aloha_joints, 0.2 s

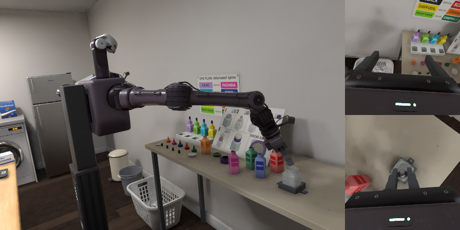R joints 93 76 -105 56 -55 -7 -61, 517 -721 117, 32 -36 -88, -74 -67 0, 21. L joints 87 119 -52 143 -60 8 -53, 409 355 365, 79 -10 -61, -6 -99 9, 110. Torso joints 752. Base. Camera -324 -1221 509, 53 83 -18, 83 -55 -9
[1.518, 2.074, -0.913, 2.504, -1.040, 0.139, -0.933, 1.00, 1.625, 1.325, -1.826, 0.981, -0.968, -0.120, -1.067, 0.19, 0.752, 0.000, 0.000, 0.000]

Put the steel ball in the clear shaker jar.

[1.520, 2.078, -0.913, 2.506, -1.040, 0.142, -0.933, 1.00, 1.592, 1.284, -1.832, 0.913, -0.934, -0.087, -1.074, 0.12, 0.752, 0.000, 0.000, 0.000]
